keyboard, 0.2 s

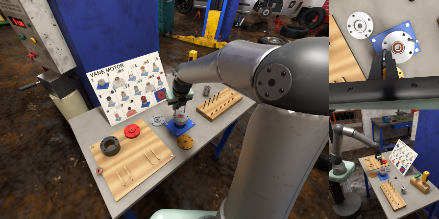R 54 498 510, -8 97 24, 94 0 33, 5. Base. Head 2 45. Camera 645, 0 71 70, 100 0 0

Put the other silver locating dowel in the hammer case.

> d1 f6 x5
